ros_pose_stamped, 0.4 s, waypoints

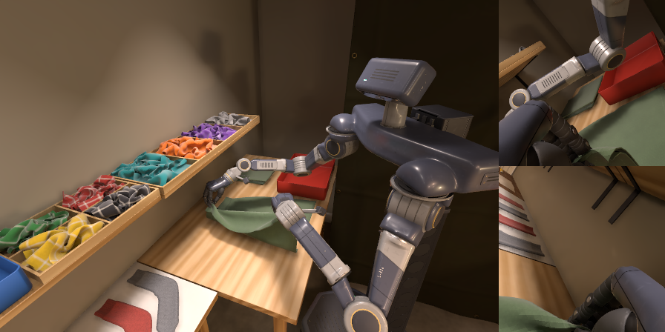R 640 -299 125, 40 17 -90, 82 36 44, 0, tips 14 36 125, 22 51 126, 2 52 127, -12 47 121, -28 49 109. L 337 -83 194, -4 -42 -91, 9 90 -42, 0, tips 14 -38 125, 21 -54 127, 1 -53 126, -13 -48 122, -27 -49 109. Base. Camera 525 676 801, -7 -89 -46, -99 11 -6
right_pose: {position: {x: 0.6399, y: -0.2987, z: 0.1249}, orientation: {x: 0.533, y: 0.816, z: 0.188, w: 0.124}}
right_gripper: {position: 0.0001}
right_thumb: {thumb_x: 0.0140, thumb_y: 0.0362, thumb_z: 0.1251}
right_index: {index_x: 0.0216, index_y: 0.0507, index_z: 0.1258}
right_middle: {middle_x: 0.0025, middle_y: 0.0518, middle_z: 0.1269}
right_ring: {ring_x: -0.0125, ring_y: 0.0475, ring_z: 0.1213}
right_little: {little_x: -0.0277, little_y: 0.0492, little_z: 0.1092}
left_pose: {position: {x: 0.3365, y: -0.0832, z: 0.1943}, orientation: {x: -0.050, y: -0.975, z: 0.217, w: 0.011}}
left_gripper: {position: 0.0001}
left_thumb: {thumb_x: 0.0145, thumb_y: -0.0382, thumb_z: 0.1253}
left_index: {index_x: 0.0209, index_y: -0.0540, index_z: 0.1267}
left_middle: {middle_x: 0.0011, middle_y: -0.0526, middle_z: 0.1259}
left_ring: {ring_x: -0.0128, ring_y: -0.0481, ring_z: 0.1218}
left_little: {little_x: -0.0272, little_y: -0.0491, little_z: 0.1090}
base: {forward: 0.0000, left: 0.0000, turn_left: 0.000}

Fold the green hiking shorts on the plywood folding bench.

right_pose: {position: {x: 0.6353, y: -0.3062, z: 0.1269}, orientation: {x: 0.529, y: 0.817, z: 0.194, w: 0.124}}
right_gripper: {position: 0.0000}
right_thumb: {thumb_x: 0.0218, thumb_y: 0.0838, thumb_z: 0.0972}
right_index: {index_x: 0.0177, index_y: 0.0242, index_z: 0.1122}
right_middle: {middle_x: 0.0057, middle_y: 0.0348, middle_z: 0.1175}
right_ring: {ring_x: -0.0124, ring_y: 0.0476, ring_z: 0.1212}
right_little: {little_x: -0.0278, little_y: 0.0499, little_z: 0.1092}
left_pose: {position: {x: 0.3282, y: -0.0968, z: 0.1975}, orientation: {x: -0.055, y: -0.973, z: 0.223, w: 0.013}}
left_gripper: {position: 0.0000}
left_thumb: {thumb_x: 0.0220, thumb_y: -0.0846, thumb_z: 0.0974}
left_index: {index_x: 0.0186, index_y: -0.0251, index_z: 0.1122}
left_middle: {middle_x: 0.0048, middle_y: -0.0396, middle_z: 0.1190}
left_ring: {ring_x: -0.0125, ring_y: -0.0473, ring_z: 0.1217}
left_little: {little_x: -0.0271, little_y: -0.0491, little_z: 0.1090}
base: {forward: 0.0002, left: 0.0001, turn_left: 0.000}
